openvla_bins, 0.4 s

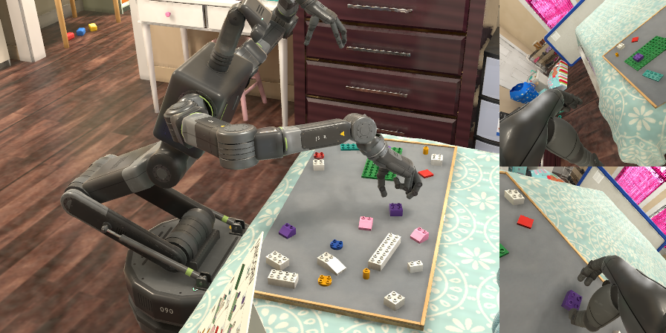R 383 67 1735, 5 87 49, 100 -1 -9, 48, tips 15 15 124, 24 78 125, 6 78 126, -10 40 66, -21 39 60. L 246 -408 2201, 5 87 49, -94 -12 32, 96, tips 15 12 123, 21 -106 124, 4 -106 125, -13 -107 122, -28 -104 102. Base. Camera 1000, -5 -87 -49

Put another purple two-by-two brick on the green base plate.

128 138 128 128 128 128 127 128 128 128 128 128 128 128 128 128 128 128 128 128 128 128 128 128 128 128 128 128 255 128 128 128 128 128 128 128 128 128 128 128 128 128 128 128 128 128 128
